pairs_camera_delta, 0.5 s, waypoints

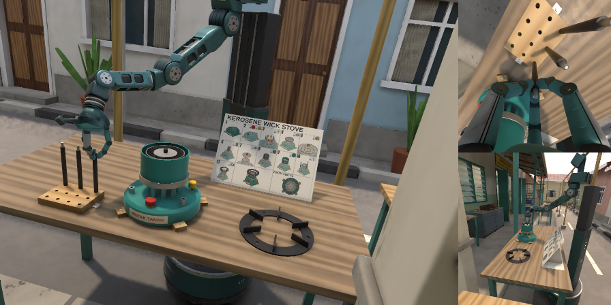R -446 7 1019, -12 92 37, 6 -36 93, 7, tips 0 -11 151, 11 6 151, -11 6 151. Base. Camera 595, 12 -92 -36

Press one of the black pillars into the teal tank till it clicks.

position x=+4 y=-20 z=-8 rotation rx=+0.0 ry=-0.7 rz=-0.2 grip=+48 thumb thumb_x=+0 thumb_y=+40 thumb_z=-36 index index_x=-45 index_y=-26 index_z=-57 middle middle_x=+45 middle_y=-26 middle_z=-57 | base forward=+0 left=+0 turn_left=+0.0
